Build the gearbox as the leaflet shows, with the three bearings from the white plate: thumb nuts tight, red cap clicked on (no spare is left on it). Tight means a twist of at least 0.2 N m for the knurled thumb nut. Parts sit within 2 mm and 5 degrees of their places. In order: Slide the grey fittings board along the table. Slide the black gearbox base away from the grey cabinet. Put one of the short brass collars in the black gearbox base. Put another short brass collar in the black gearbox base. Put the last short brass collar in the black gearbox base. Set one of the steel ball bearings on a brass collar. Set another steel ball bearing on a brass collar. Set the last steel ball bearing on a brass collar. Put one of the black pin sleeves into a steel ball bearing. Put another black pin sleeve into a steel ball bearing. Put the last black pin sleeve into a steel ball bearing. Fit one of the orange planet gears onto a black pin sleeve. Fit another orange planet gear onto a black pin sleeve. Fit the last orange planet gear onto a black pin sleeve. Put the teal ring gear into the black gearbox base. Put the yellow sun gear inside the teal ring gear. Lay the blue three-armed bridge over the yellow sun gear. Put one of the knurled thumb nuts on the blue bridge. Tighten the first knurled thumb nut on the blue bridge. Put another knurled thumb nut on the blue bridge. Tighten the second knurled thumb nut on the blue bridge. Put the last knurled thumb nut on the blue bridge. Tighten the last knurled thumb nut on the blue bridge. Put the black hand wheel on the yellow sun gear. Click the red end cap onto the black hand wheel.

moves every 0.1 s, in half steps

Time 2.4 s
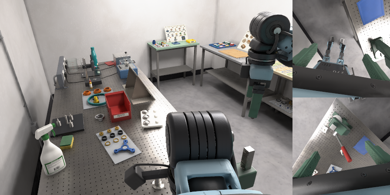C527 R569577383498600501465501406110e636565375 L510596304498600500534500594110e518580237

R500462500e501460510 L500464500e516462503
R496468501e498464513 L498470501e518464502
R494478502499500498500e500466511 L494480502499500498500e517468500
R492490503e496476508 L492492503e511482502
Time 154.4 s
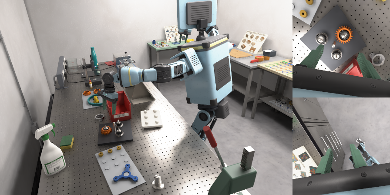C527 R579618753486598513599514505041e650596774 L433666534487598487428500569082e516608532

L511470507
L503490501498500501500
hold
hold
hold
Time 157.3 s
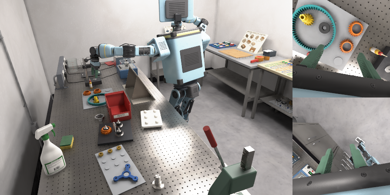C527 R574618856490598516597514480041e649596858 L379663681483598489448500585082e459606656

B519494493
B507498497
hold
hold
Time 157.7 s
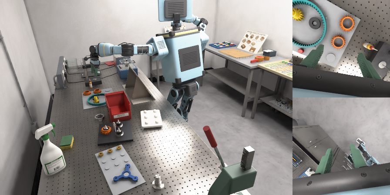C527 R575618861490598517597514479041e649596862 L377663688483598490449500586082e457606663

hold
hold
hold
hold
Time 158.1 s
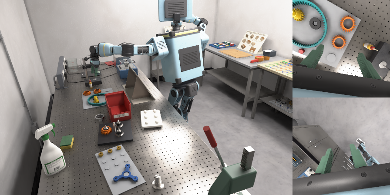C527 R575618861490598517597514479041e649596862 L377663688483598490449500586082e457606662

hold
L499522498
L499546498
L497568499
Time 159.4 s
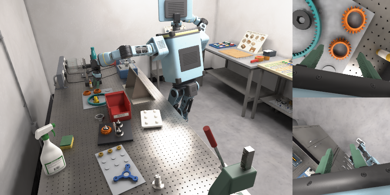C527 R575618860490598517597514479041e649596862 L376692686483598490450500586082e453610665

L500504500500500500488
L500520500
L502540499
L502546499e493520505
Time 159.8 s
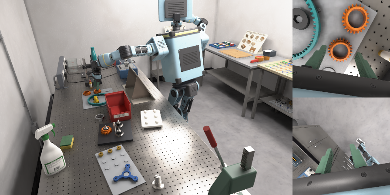C527 R575618860490598517597514479041e649596862 L377696686483598490450500587070e452611666

L499538498e493518505
L500522500
L502510499
hold
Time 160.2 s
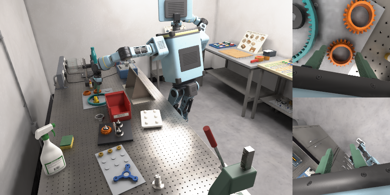C527 R575618860490598517597514479041e649596862 L377702686483598490450500586070e451614667

hold
L500500500500500500474
hold
hold
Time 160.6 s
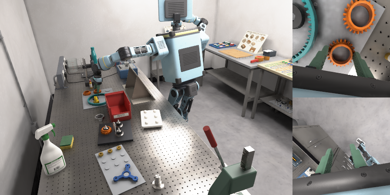C527 R575618860490598517597514479041e649596862 L377702686483598490450500586054e451614667

hold
L497496499
L497474499
L494448496500498500500
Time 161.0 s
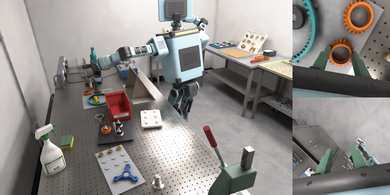C527 R575618860490598517597514479041e649596862 L376700686483598490450500586051e451613667

L485428482500490500490
L473418471500482500500
L462414465500478500500
L457416462500476500500
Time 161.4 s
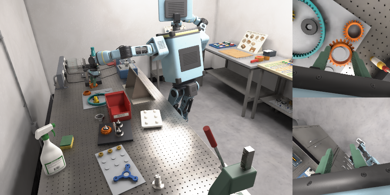C527 R575618860490598517597514479041e649596862 L371682681484598488440500580051e452611666

L456418460500476500500
L459422463500478500500
L470440470497482499500
L480460479497488499500
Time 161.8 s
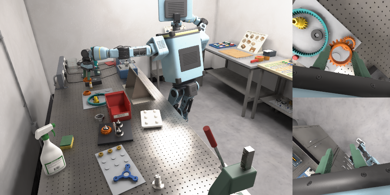C527 R575618860490598517597514479041e649596862 L362666673487598486428500569051e446614673

L488480491
L497494497
hold
hold
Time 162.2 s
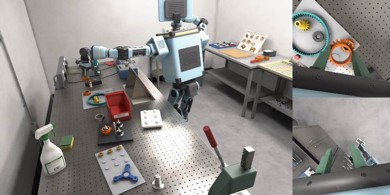C527 R575618860490598517597514479041e649596862 L361663672487598485427501568051e445615674

B499500501
B492503510
B480508527
L501500491503498501500 B468513544
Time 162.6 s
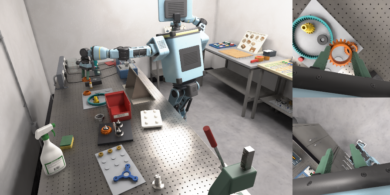C527 R571618858489598516597513482041e646596860 L365663662488598483424501565051e449615666

B459516556
B455516560
B458515556
B466512545
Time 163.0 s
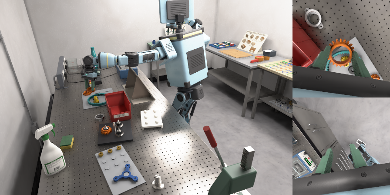C527 R558617835487598514599514499041e630596853 L388663606490598483414500550051e470615627

B478508530
B491504513
B493505512
L494500508 B485512525
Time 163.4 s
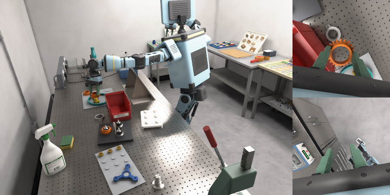C527 R553618828486598513599514506041e624596849 L399663588491598482411500545051e479615613

B473520543
B465526554
B461528558
B463526555
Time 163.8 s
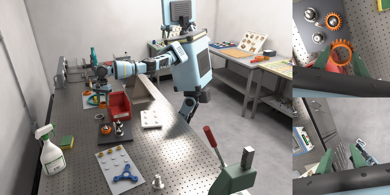C527 R541617804484598511597514521041e608596837 L425663544494598481405500530051e500615582

B470521546
B480514531
B491506514
hold
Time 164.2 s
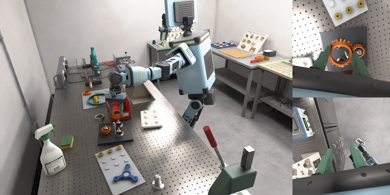C527 R536617789483598510594514530041e599596828 L446663518495598481402499521051e517615564

hold
hold
hold
hold
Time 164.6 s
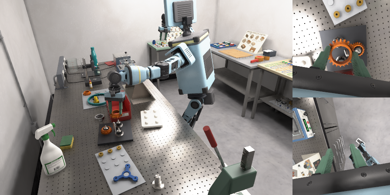C527 R535618791483598509594514530041e599596829 L445663520496598481402500521051e516615564

hold
hold
hold
hold
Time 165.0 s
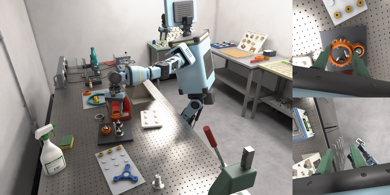C527 R535618790483598509594514530041e599596829 L445663520496598481402500521051e517615564

L499522498
L499546498
L498568501
L498576501
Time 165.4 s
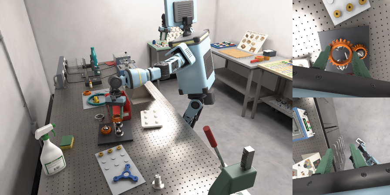C527 R535618790483598509594514530041e599596829 L445672519496598481402500521051e516616564

L500564500
L501542497
L500520500
L500506500
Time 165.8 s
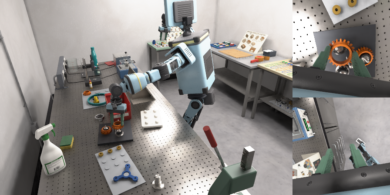C527 R535618790483598509594514530041e599596829 L445682519496598481402500521051e515617565

L500500500
hold
L500504500
L502518499499500498500
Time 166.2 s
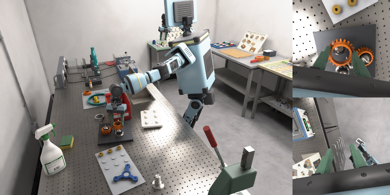C527 R535618790483598509594514530041e599596829 L445683519496598481402500521051e515617565

L505532496499502498500
L503536497
L502532499
L500532500
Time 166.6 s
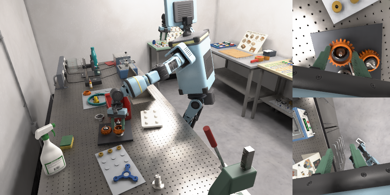C527 R535618790483598509594514530041e599596829 L446691519497598481402501522051e514619565

L500530500
L500528500
L500526500
L500516500
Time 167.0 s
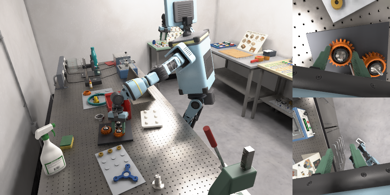C527 R535618790483598509594514530041e599596829 L446697519497598481402501522051e512621566

hold
hold
L500502500500500500510
L500502500500500500509
hold
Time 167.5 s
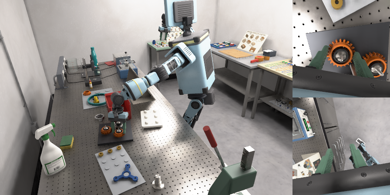C527 R535618790483598509594514530041e599596829 L446697519496598480402501522060e513621566

hold
L499488498
L501462496
L505432490496508501522
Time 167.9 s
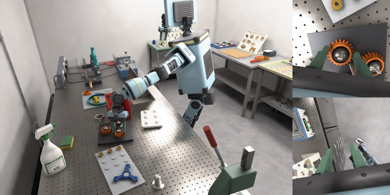C527 R535618790483598509594514530041e599596829 L446693518496598480402501522060e513620565

L510410480491522503500
L513400472485530505500e552456479
L513400470486532507500
L510414475489526506500
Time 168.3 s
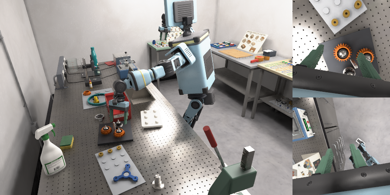C527 R535618790483598509594514530041e599596829 L448672513488596473409500541082e524611562

L506436481491520505500
L502462489494512502500
L502484495498506501500
hold
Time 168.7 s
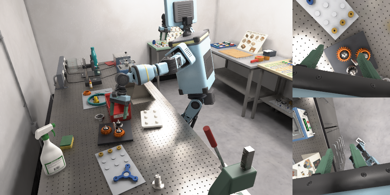C527 R535618790483598509594514530041e599596829 L449663510483594470413500550082e528607561

hold
hold
B503498497
B510492488
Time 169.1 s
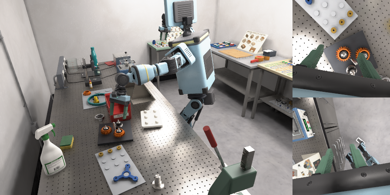C527 R536617791483598510595514530041e599596829 L448663512483594471414500551082e527607561

B519484477
B527477466
B534471458
B538468453
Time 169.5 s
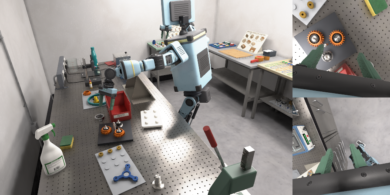C527 R541618812484598511597514519041e607596841 L423663544480594473420500560082e510607581

B538467453
B535470456
B530474463
B522481472
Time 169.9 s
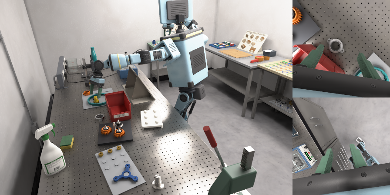C527 R550618836486598513599514507041e620596856 L399663585477594475428500569082e489607612

B513489483
B506496492
B510496489
B523490475
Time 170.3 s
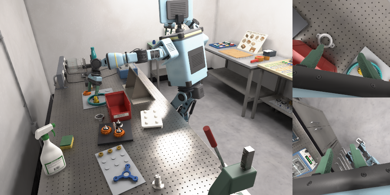C527 R553617840486598514599514503041e624596860 L392663596475594477431499572082e483607622

B537483461
B547477451
B551475447
B550476448
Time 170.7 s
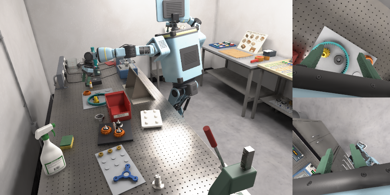C527 R562618866488598515598514488041e634596872 L366663649472594480443500582082e461607655

B543479455
B532484466
B519491479
L502500493
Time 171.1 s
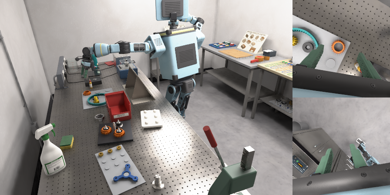C527 R570618881490598516597514479041e644596880 L355663682471594482450501587082e448607684

hold
hold
hold
hold
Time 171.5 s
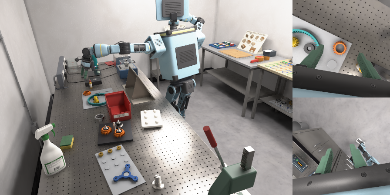C527 R569618878490598517597514479041e644596880 L355663678470594483450500587082e448607683

hold
hold
hold
hold
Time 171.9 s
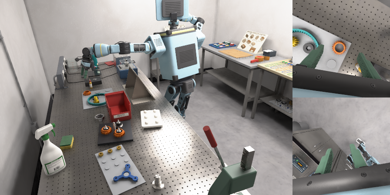C527 R569618878490598517597514479041e644596880 L355663679470594483450500587082e448607684

hold
L499520503
L498544501
L496568501
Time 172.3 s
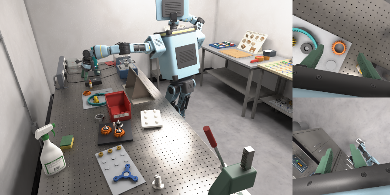C527 R569618879490598517597514479041e644596880 L355669679470594483450500587082e448608684

L496582501
L495586504
L496580501
L496562501
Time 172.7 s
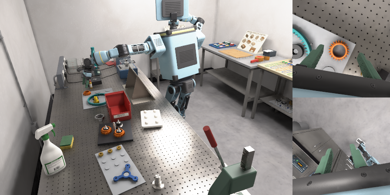C527 R569618879490598517597514479041e644596880 L354687680471594483450500587082e444613687

L498542501500502500500
L500520500
hold
hold
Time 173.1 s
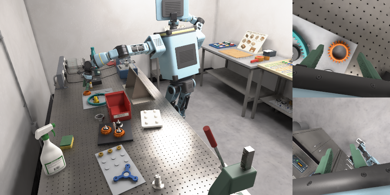C527 R569618878490598517597514479041e644596880 L354691680470594483451500587082e443615688

L500520500498500501488
L500542500
L500546500
L499538498
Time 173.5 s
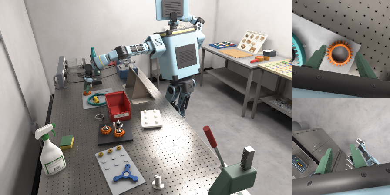C527 R569618878490598517597514479041e644596880 L354699680470594483451501587070e442617690

L500524500
L500510500
hold
hold
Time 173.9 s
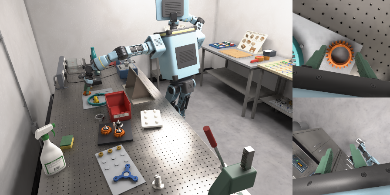C527 R569618878490598517597514479041e644596880 L354701679470594483451501587070e441619691

L500500500502500499474
hold
L500500500500500500500
hold
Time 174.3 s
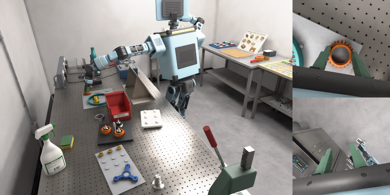C527 R569618878490598517597514479041e644596880 L354701679470594483451500587051e441619691

L503496501
L505472502
L512446504500502500490e523476470
L538430512500508500500e546456450
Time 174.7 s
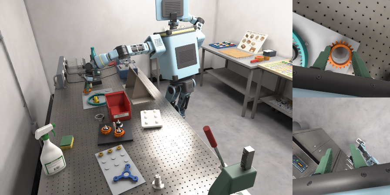C527 R569618879490598517597514479041e644596880 L356694681470594483452500588051e443616688

L564430524500514500500e564436441
L578432530500518500500e571434443
L583434532502518499500
L586438533501518497500
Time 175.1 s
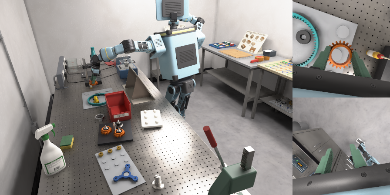C527 R569618878490598517597514479041e644596880 L373679687467594488464500593051e459602675

L586440533501520497500
L584440534501520497500e574460470
L581442531501518497500e572476470
L566454523499514498500e558484479
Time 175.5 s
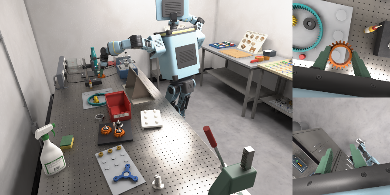C527 R569618878490598517597514479041e644596880 L391666694467594492477500597051e475593669

L545468518500510500500
L523484511
hold
hold
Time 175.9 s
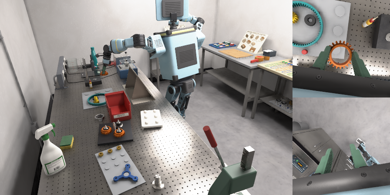C527 R569618878490598517597514479041e644596880 L395663696466594493480500598051e481591667

hold
hold
B496501500
B490503500
